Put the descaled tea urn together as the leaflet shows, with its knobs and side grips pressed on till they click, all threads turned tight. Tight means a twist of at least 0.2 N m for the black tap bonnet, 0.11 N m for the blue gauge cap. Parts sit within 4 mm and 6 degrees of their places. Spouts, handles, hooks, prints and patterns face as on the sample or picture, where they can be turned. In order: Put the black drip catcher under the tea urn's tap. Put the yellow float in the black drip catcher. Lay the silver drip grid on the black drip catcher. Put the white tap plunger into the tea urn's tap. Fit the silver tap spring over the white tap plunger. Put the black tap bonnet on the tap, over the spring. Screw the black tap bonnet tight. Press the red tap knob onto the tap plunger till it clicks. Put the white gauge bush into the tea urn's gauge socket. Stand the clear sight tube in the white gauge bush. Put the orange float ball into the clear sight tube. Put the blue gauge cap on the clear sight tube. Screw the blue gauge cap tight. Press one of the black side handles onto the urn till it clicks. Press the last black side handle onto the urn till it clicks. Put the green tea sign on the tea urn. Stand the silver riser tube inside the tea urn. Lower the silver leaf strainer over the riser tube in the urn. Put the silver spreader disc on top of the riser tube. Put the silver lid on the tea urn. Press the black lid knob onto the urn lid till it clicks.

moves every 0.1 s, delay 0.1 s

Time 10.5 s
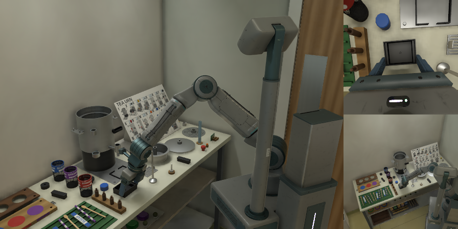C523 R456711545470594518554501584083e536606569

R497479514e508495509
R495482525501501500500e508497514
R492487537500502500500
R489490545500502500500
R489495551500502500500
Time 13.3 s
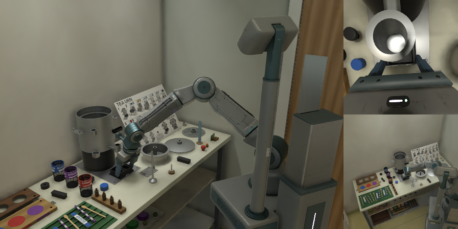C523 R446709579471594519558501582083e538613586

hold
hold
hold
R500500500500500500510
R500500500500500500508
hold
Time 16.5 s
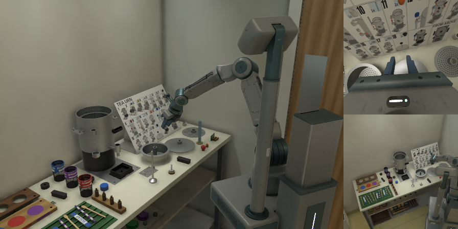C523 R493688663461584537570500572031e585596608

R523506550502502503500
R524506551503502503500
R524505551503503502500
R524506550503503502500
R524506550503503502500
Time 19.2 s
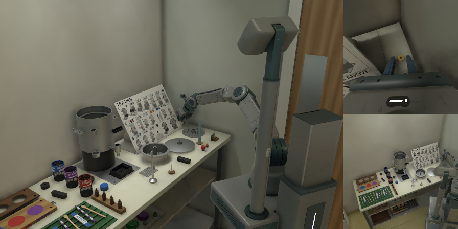C523 R511710730459576550577500564031e591641638

R496506504
hold
hold
hold
R501500500500500500485
hold
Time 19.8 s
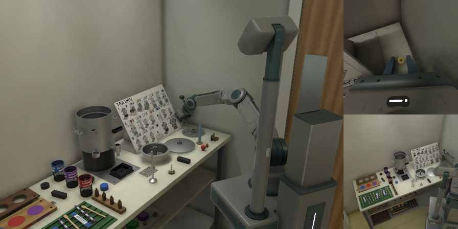C523 R510711731459576550577500564031e590643638

R500500500
R500500500500500500497
hold
R500500500
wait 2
R501493498
R503485495501501501500
R507476490502502501500
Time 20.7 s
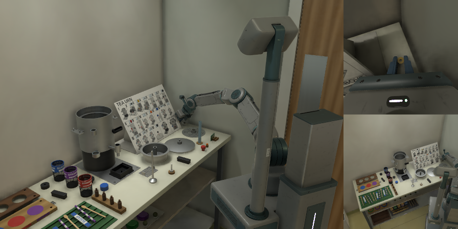C523 R510710731458576550577500564017e591640638

R510472484502502501500
R510470480502503502500e514460485
R509473478502503502500
R504480480501502501500
R499486481501502501500
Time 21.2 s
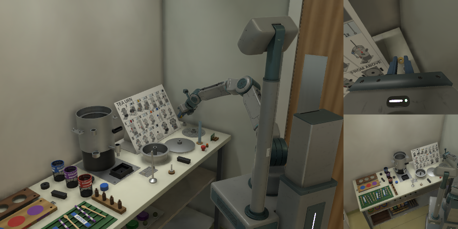C523 R515696722459573555580500560017e596620630

R493492479501502501500
R487495474501502500500
R480498466501503500500
R476499459501504501500
R474498455502504501500
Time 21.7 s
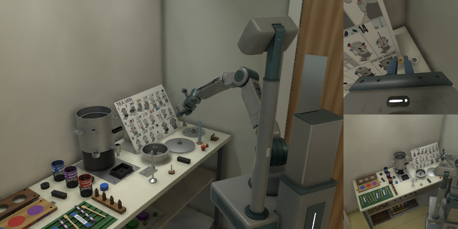C523 R509693707460571558582500557017e583606616

R474498455502504501500e449476455
R474498455501504501500e463483462
R476500456501504501500e478488472
R474500454501504501500
R472500453501504501500
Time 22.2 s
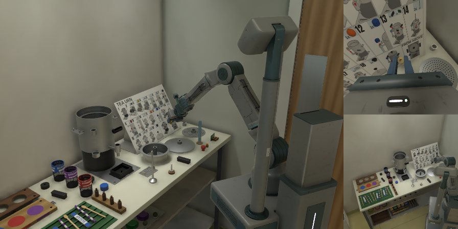C523 R496692683462568562585500552017e566597597

R471500451501504501500e484494477
R471500451502504501500
R471500451502504501500
R471499452502504501500
R471499452502504500500
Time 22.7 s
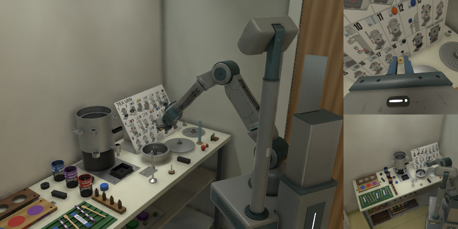C523 R482692657465566567589501546017e558594586

R471500451501504500500
R472501451501504501500
R471502451502504501500
R471504452502504500500
R471505452502504500500
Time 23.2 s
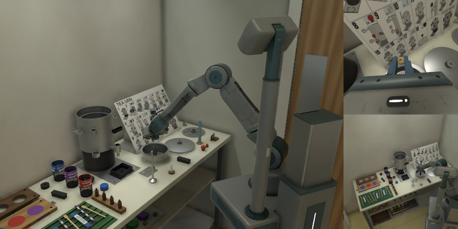C523 R468693631469564571592501539017e548597576

R475504457502503501500
R479504462501502501500
R484504465501502501500
R487504465501502500500
R490506465500502500500
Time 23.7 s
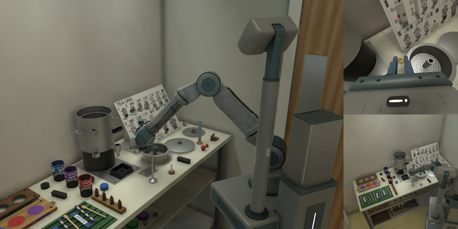C523 R457695609472561574594501534017e539602567

R491507467499501500500
R489508471497500499500
R485508475495498499500
R481510477493495498500
R477512475492490497500
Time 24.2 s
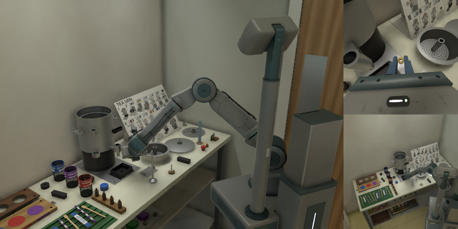C523 R451699593473566571594502535017e535606563

R478512477492486496500
R484509483493484497500
R490506489495484498500
R493505493496486498500
R495504495498489498500
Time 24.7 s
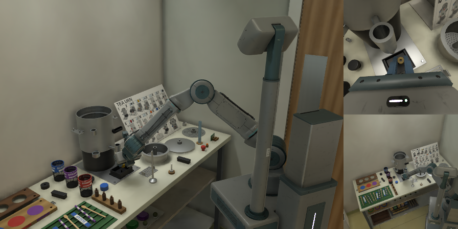C523 R443704583462575554582501557017e534608566

R497503497499493499500
R499502497499496500500
hold
hold
hold
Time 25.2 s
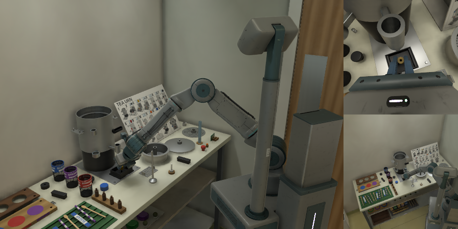C523 R442705582458576549577501564017e535607568

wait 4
R500502501
R500505501
R500506500
R500504500
R500503500
